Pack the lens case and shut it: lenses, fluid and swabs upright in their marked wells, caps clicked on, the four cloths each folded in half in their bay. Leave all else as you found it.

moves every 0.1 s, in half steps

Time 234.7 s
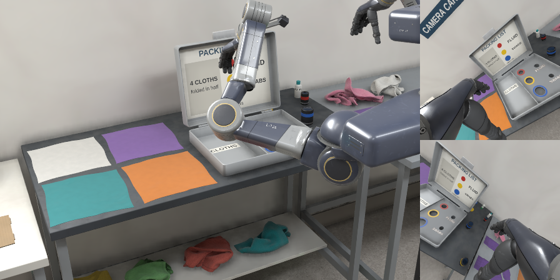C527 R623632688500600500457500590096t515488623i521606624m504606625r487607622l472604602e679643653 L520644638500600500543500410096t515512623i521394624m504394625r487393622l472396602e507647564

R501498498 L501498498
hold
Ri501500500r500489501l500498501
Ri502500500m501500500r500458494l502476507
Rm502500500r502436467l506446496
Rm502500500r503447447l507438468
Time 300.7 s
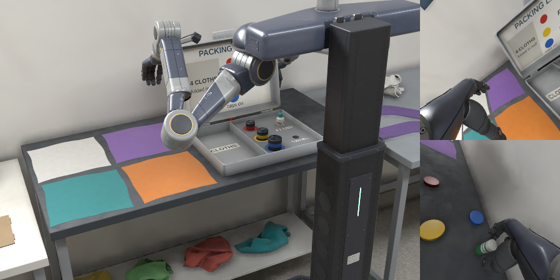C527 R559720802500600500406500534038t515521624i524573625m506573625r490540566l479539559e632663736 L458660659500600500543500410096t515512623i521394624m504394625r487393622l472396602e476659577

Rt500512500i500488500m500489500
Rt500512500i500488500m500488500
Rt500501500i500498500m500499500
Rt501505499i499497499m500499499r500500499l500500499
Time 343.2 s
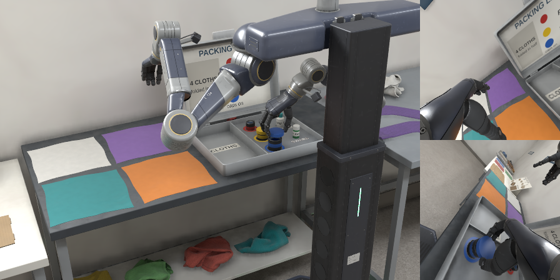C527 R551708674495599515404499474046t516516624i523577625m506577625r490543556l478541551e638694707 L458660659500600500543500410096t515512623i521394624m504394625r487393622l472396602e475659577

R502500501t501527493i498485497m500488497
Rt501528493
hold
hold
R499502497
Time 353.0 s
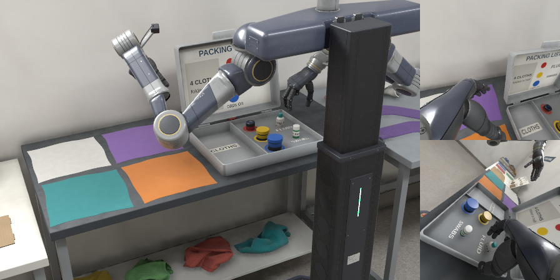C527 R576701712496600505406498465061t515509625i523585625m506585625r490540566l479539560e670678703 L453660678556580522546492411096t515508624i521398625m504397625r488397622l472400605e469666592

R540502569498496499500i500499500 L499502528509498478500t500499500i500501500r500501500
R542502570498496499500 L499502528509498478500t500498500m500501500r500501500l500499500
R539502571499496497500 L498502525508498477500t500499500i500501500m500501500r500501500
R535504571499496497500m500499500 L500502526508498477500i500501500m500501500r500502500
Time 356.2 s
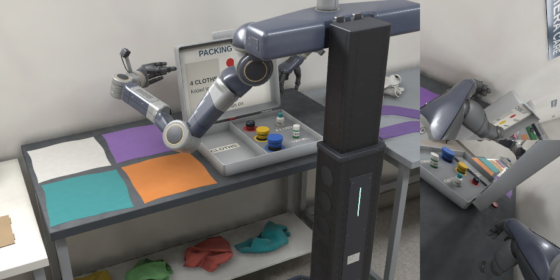C527 R575714783499600499410498457058t515511625i523583625m506583625r490540566l479539560e641660735 L458663715591500542541483411081t515501624i521406626m504405625r488405621l472404607e474684616

L514498508t500497500i500502500m500502500r500502500l500502501
L521498511t500492501i500503500
L527498514t500497500m500503500r500503500l500501500
L531498515t500493500i500503500l500502501
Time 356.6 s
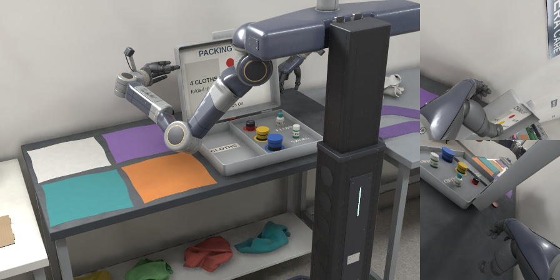C527 R575714783499600499410498457058t515511625i523583625m506583625r490540566l479539560e641660735 L462663717591500542541483411073t515496625i521408626m504407625r488407621l472406608e476685617

L532498516t501484500i500508501m500505500r500504500l500503501
L529498512t500498500i500502500m500501500e504506500
L527498509t500488499i500508500m500506500r500503500l500502501
L519498506t499507499i500499499m500502500
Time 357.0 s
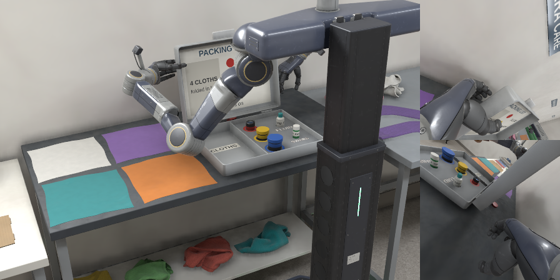C527 R575714783499600499410498457058t515511625i523583625m506583625r490540566l479539560e641661735 L468662721591500542541483411061t515488625i521414626m504411625r488411621l472410609e477687617

L514500504
Lt500509500
hold
hold
hold
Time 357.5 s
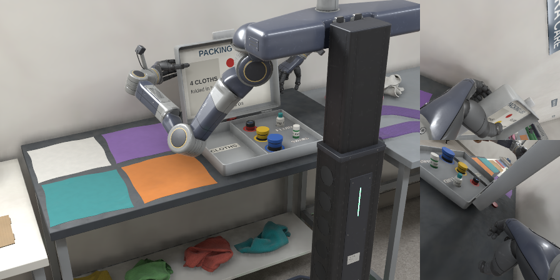C527 R575714783499600499410498457058t515511625i523583625m506583625r490540566l479539560e641661735 L470663721591500542541483411066t515494624i521413625m504413625r488412621l472411609e478687617

Lt500495500i500505500m500504500r499504500l500503500
Li500506500m500505500r499505500l500504500
Lt500495500m500505500r500505500l500504500
Lt500495500i500504500m500505500r500505500l500504500
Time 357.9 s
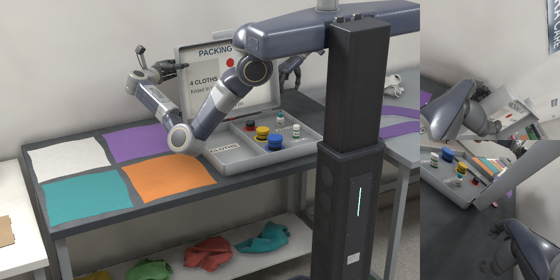C527 R575714783499600499410498457058t515511625i523583625m506583625r490540566l479539560e641661735 L469663721591500542541483411056t515489624i521418625m504418625r487417621l473415609e478687617

Li500502500m500501500r500504500
Lt500498500i500502500m500502500
Lt500498500i500502500l500501500
Lt500493500i500504500m500503500
Lt500498500i500501500m500501500
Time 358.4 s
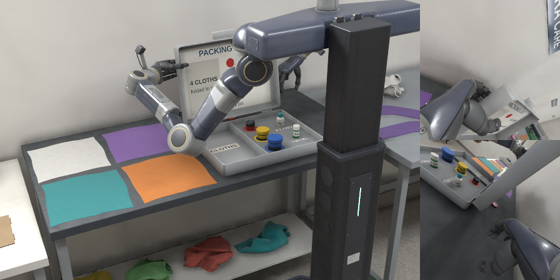C527 R575714783499600499410498457058t515511625i523583625m506583625r490540566l479539560e641661735 L469663721591500542541483411049t515485624i521421625m504421625r487420621l473418609e478687617

Lt500501500i500499500
hold
hold
hold
hold
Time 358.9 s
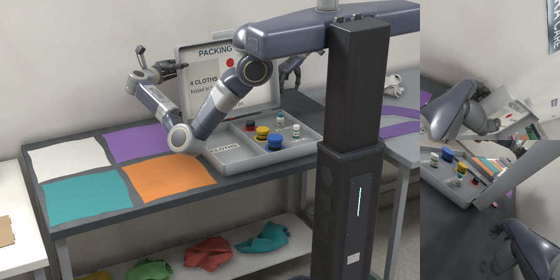C527 R575714783499600499410498457058t515511625i523583625m506583625r490540566l479539560e641661735 L469662721591500542541483411049t515485624i521421625m504421625r487420621l473418609e478687617

L504498495502500501500
L506496492504500502500
L505496489506500502500
L507496488506500502500
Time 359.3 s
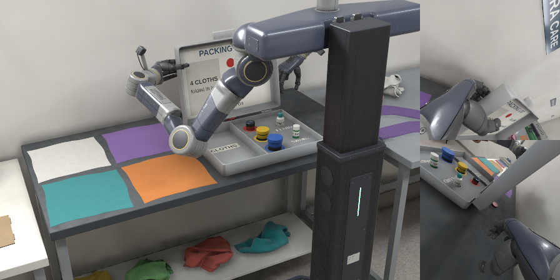C527 R575714783499600499410498457058t515511625i523583625m506583625r490540566l479539560e641661735 L470662720591500542542486410051t515485624i521420625m504420625r487420621l473418609e479688617

L507496488506500502500i500501500
L505496487506500502500i500502500
L505494487506500502500
L507494488506500502500m499501500
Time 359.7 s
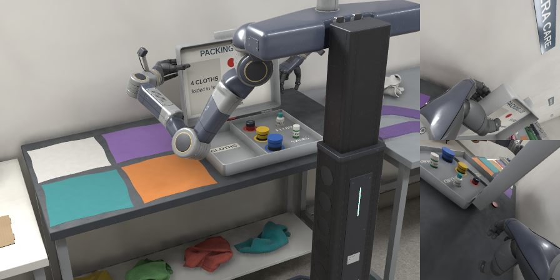C527 R576714783499600499410498457058t515511625i523583625m506583625r490540566l479539560e641661735 L471662718591500542542490410050t515485624i521420625m504420625r487420621l473418609e481690616

L507496488506500502500i501502500
L505496487
L505496487504502502500m500502500
L508498486506500502500
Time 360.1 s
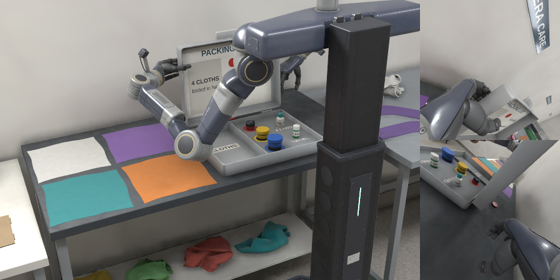C527 R575714783499600499410498457058t515511625i523583625m506583625r490540566l479539560e641661735 L472661716591500542542493409050t515485624i522420625m503420625r487420621l473418609e483691615

L508498486506500502500
L507496488506500502500
Li499502500
hold
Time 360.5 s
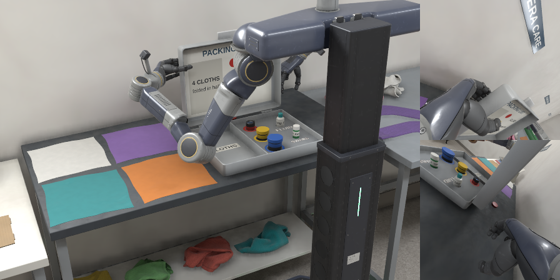C527 R575714783499600499410498457058t515511625i523583625m506583625r490540566l479539560e641661735 L473661714591500542542497409050t515485624i521421625m504421625r487420621l473418609e485693614

hold
L505500489504502502500m501501499
L508498482507502503500
L512498477510500507500
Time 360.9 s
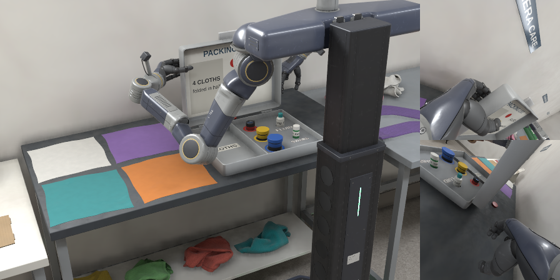C527 R575714783499600499410498457058t515511625i523583625m506583625r490540566l479539560e641661735 L474661712591500542542501409049t515485624i521421625m504421625r487420621l473418609e486694614

L514498471512500507500
L513498469513500505500e522510490
L513498469513500505500i500501500
L516498468515502506500
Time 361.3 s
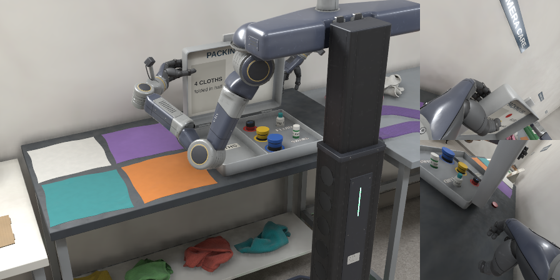C527 R576714783499600499410498457058t515511625i523583625m506583625r490540566l479539560e641660735 L477660705591500542541512410049t515485624i521421625m505421625r487420621l473418609e492697612

L516500468515502506500m500500501
L513502469515500506500
L516502468515500506500m499500501
L516502468515500506500
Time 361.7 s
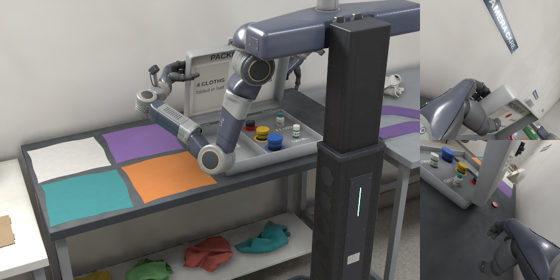C527 R575714783499600499410498457058t515511625i523583625m506583625r490540566l479539560e641660735 L480661699591500542541524412049t515485624i521421625m504421626r487420621l473418609e500700612

L515504469514500508500i500500501
L514506467514502508500
L515508465517502507500i501500500
L515510465517500507500i500500499
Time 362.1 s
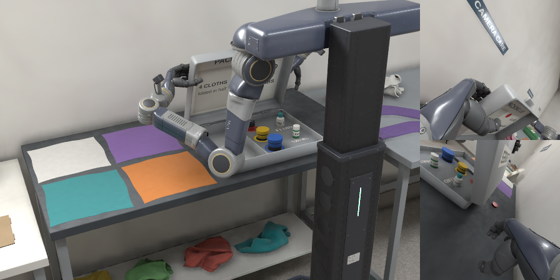C527 R576714783499600499410498457058t515511625i523583625m506583625r490540566l479539560e641660735 L483663692591500542539537415050t515485624i521421626m504421626r487420621l473418609e507703612

L517510466517500507500
L517510466517500507500
L517512466516502509500
L514514467516502509500
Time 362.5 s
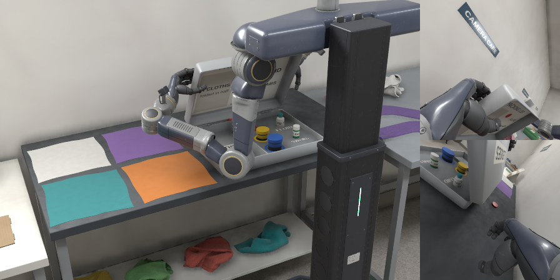C527 R576714783499600499410498457058t515511625i523583625m506583625r490540566l479539560e641660735 L487666685591501542536549421050t515485624i521421625m504421626r487420621l473418609e515705614

L514516467517500507500
L514516467517500507500
L515518469517502507500
L514518473515502506500
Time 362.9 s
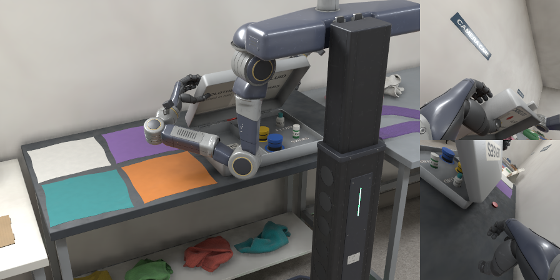C527 R576714783499600499410498457058t515511625i523583625m506583625r490540566l479539560e641660735 L490670678591500542533560427050t515486624i521421625m504421626r487420621l473418609e521706616

L510514476513500505500
L509512478512500507500
L509512480510500507500
L508512482509500504500
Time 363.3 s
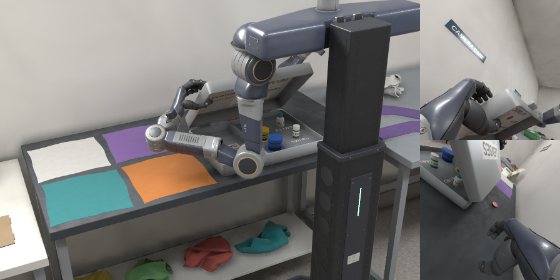C527 R576714783499600499410498457058t515511625i523583625m506583625r490540566l479539560e641660735 L492673674591500542531568433050t515486624i521421625m504421626r487420621l473418609e525706618

L507512483507502503500
L505508487507502503500
L504506491506500502500
L503504493504500502500
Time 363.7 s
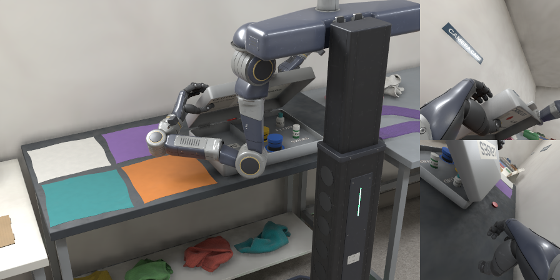C527 R576714783499600499410498457058t515511625i523583625m506583625r490540566l479539560e641660735 L493675671591500542529572436051t515486624i521421625m504421626r487420621l473418609e526706619

Lt500499500
hold
hold
R488500493
R473500486
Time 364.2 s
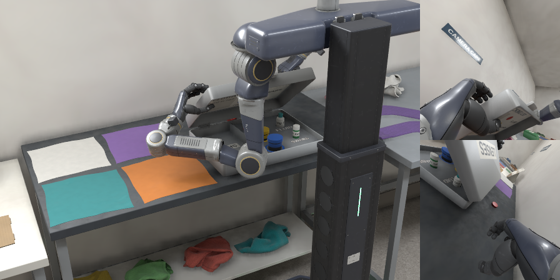C527 R575714783499600499410498457058t515511625i523583625m506583625r490540566l479539560e641661735 L493675671591500542529572437051t515486624i521421625m504421626r487420621l473418609e526706619

R461498479
R451498473
R443500470e481502505
R440502468e476502505 Lt500498500
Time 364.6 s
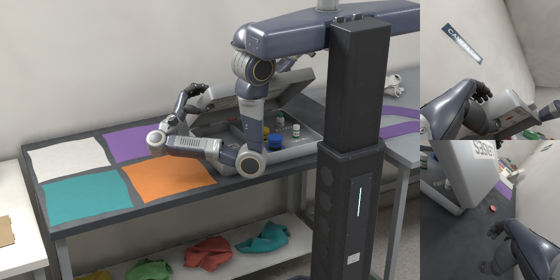C527 R564714778499600499410499457058t515511625i523583625m506583625r490540566l479539560e637662736 L493675671591500542529572437051t515486624i521421625m504421626r487420621l473418609e526707619

R440502468e472502505
R440504468501500498500
R440504468
R440504468
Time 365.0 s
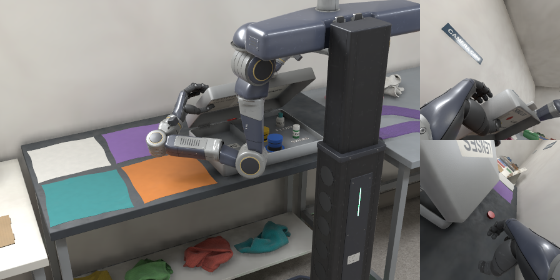C527 R550715771500600500410500457058t515511625i523583625m506583625r490540566l479539560e631662736 L493675671591500542529572437050t515486624i521421625m504421626r487420621l473418609e526706619

R440504466
R440506466
R440508468e462498503
R438508467e460496503 L501500498
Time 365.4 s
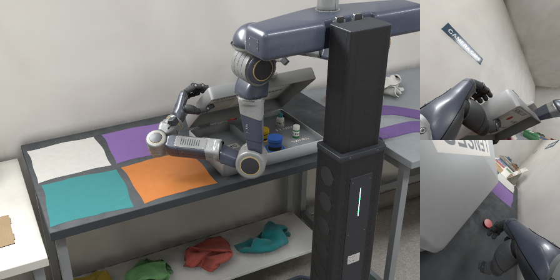C527 R537717764500600499410500457058t515511625i523583625m506583625r490540566l479539560e623663737 L493675671591500542529572437050t515486624i521421625m504421626r487420621l473418609e526707619

R437508465e455500498
R439514464e455504494
R445518466e456504492
R449520467
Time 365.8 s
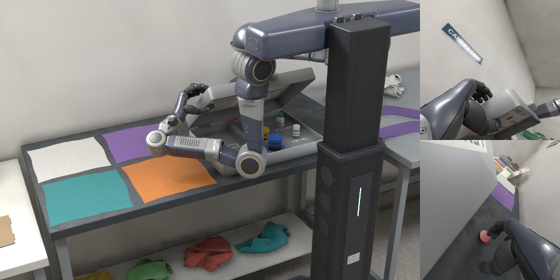C527 R523720756500600499410500457058t515511625i523583625m506583625r490540566l479539560e613664736 L493675671591500542529572437050t515486624i521421625m504421626r487420621l473418609e526707619

R459522474
R471524481 Lt501498500
R483524489
R492520492
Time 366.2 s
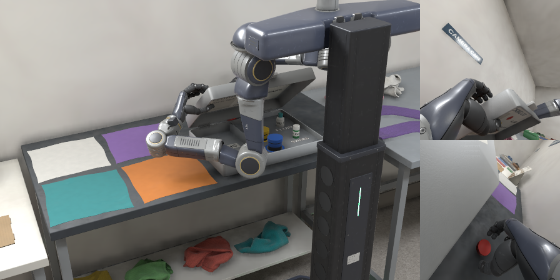C527 R515726752500600499410500457058t515511625i523583625m506583625r490540566l479539560e606665733 L493675671591500542529572437050t515486624i521421625m504421626r487420621l473418609e526706619

Lt500498500
R501500498
hold
hold
R503500499t500503500i500499500m500498500l500500499
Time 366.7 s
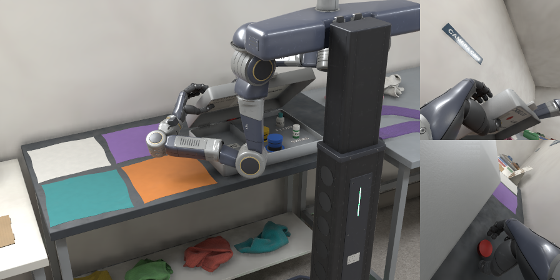C527 R515727752500600500410500457057t515511625i523583625m506583625r490540566l479539560e606666733 L493675671591500542529572437050t515486624i521421625m504421626r487420621l473418609e526706619

R503502499t500508500i500496500m500496500r500500498l500500498
R503504499t500503500i500498500m500498500r501500500l500500499
R503506499t500499500m501500500l500500501
R503506499t500497500m500501500r500500501l500500501
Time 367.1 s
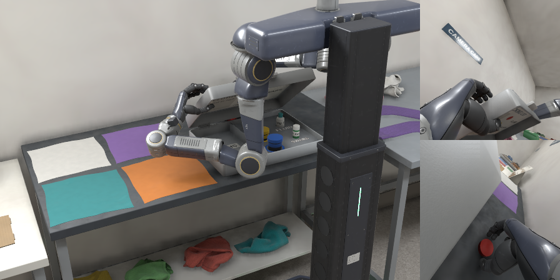C527 R515728752500600500410500457052t515514625i523581625m507581625r491540566l479539559e606666733 L493675671591500542529572437050t515486624i521421625m504421626r487420621l473418609e526706619

R501504498 Lt499498500
R501504498
R503504499m500499500
R503504499
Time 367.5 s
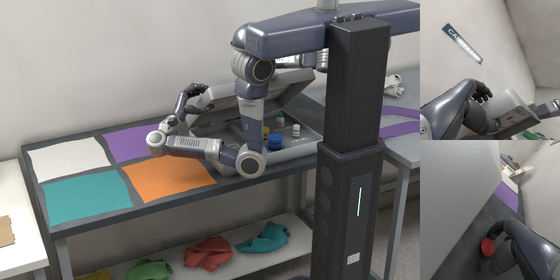C527 R515729752500600500410499457053t515513625i523581625m506580625r490540566l478539560e605667732 L493675671591500542529572437050t515486624i521421625m504421626r487420621l473418609e526706619

hold
Rt500501500
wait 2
Rt500508500i500492500m500491500
Rt500512500i500488500m500488500 Lt501499499
Ri500488500
Rt500510500i500495500
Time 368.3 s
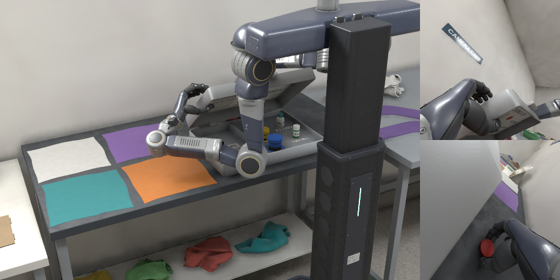C527 R515729752500600500410500457037t515518625i523570626m506570625r490540566l478539560e605667732 L493675671591500542529572437050t515485624i521421625m504421626r487420621l473418609e526706619

Rt500505499i500497500 Lt500499500
Rt501511498i500495499m500496499r500500499l501500499
Rt501521494i499490497m500491496r500500497l501500497 Lt500499501
Rt502530491i498486496m499487495
Rt502528492r500500497
